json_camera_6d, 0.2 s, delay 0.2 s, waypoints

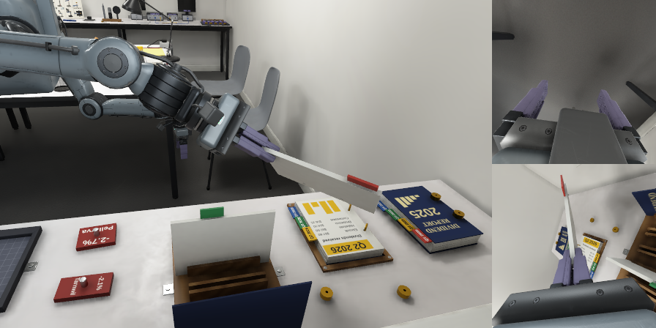R 41 -21 555, 84 48 26, -45 88 -17, 8. L -289 -60 1383, -5 85 52, 35 50 -79, 94. Base. Camera 1310, 5 -86 -52
{"right": {"position": [0.041, -0.021, 0.555], "rotation": [0.304, -0.024, -0.952, -0.449, 0.878, -0.165], "gripper": 0.008}, "left": {"position": [-0.289, -0.060, 1.383], "rotation": [0.935, -0.140, 0.325, 0.350, 0.499, -0.792], "gripper": 0.094}, "base": [0.000, 0.000, 0.000]}

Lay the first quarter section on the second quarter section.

{"right": {"position": [0.083, -0.011, 0.636], "rotation": [0.009, 0.148, -0.989, -0.449, 0.884, 0.128], "gripper": 0.000}, "left": {"position": [-0.289, -0.061, 1.382], "rotation": [0.935, -0.140, 0.325, 0.350, 0.499, -0.793], "gripper": 0.094}, "base": [0.000, 0.000, 0.000]}
